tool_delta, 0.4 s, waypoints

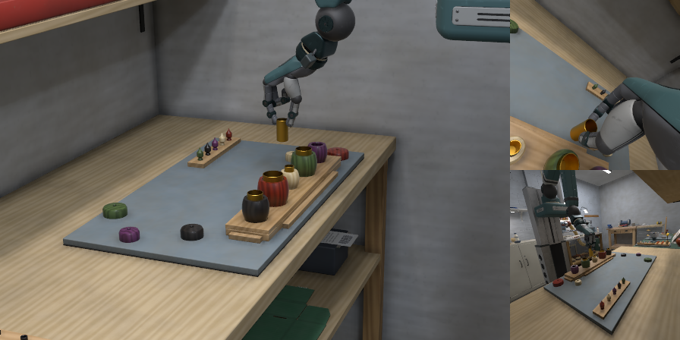R 46 470 1680, 0 100 0, -82 0 57, 10, tips 15 29 124, 16 63 125, 7 45 62. Base. Camera 623, -1 33 95, 100 2 0

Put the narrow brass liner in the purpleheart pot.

R411484512500500523490t500510498i501491498m500500500 B500500500
